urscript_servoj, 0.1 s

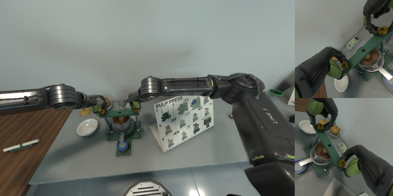R joints 93 25 -91 112 60 -70 63, 454 26 224, 0 0 -100, 86 51 0, 22, tips 14 28 124, 23 66 125, 6 64 125, -10 42 56, -22 41 51. L joints 122 57 -126 127 63 -55 68, 452 203 220, 0 0 -100, -98 19 0, 23, tips 15 -27 124, 24 -65 126, 6 -66 125, -10 -42 56, -22 -41 51. Torso joints 450. Base. Camera 106 -5 624, 73 -6 -68, -8 -100 0
servoj([1.6246, 0.4286, -1.5887, 1.9560, 1.0521, -1.2227, 1.0965]) # right
rq_move(196) # right
set_thumb([0.014, 0.028, 0.124]) # right
set_index([0.023, 0.066, 0.125]) # right
set_middle([0.006, 0.064, 0.125]) # right
set_ring([-0.010, 0.042, 0.056]) # right
set_little([-0.022, 0.041, 0.051]) # right
servoj([2.1247, 0.9975, -2.1920, 2.2082, 1.1063, -0.9571, 1.1857]) # left
rq_move(194) # left
set_thumb([0.015, -0.027, 0.124]) # left
set_index([0.024, -0.065, 0.126]) # left
set_middle([0.006, -0.066, 0.125]) # left
set_ring([-0.010, -0.042, 0.056]) # left
set_little([-0.022, -0.041, 0.051]) # left
set_torso([0.450])
set_base([0.000, 0.000, 0.0000])

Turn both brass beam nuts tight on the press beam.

servoj([1.6297, 0.3294, -1.5932, 1.9502, 0.9722, -1.4662, 1.4656]) # right
rq_move(235) # right
set_thumb([0.016, 0.042, 0.120]) # right
set_index([0.022, 0.059, 0.123]) # right
set_middle([0.006, 0.058, 0.122]) # right
set_ring([-0.011, 0.043, 0.055]) # right
set_little([-0.022, 0.042, 0.051]) # right
servoj([2.1279, 1.0612, -2.2062, 2.1350, 1.3290, -0.7672, 0.6651]) # left
rq_move(233) # left
set_thumb([0.016, -0.040, 0.121]) # left
set_index([0.023, -0.058, 0.124]) # left
set_middle([0.006, -0.061, 0.124]) # left
set_ring([-0.010, -0.043, 0.056]) # left
set_little([-0.022, -0.041, 0.052]) # left
set_base([0.000, 0.000, 0.0003])
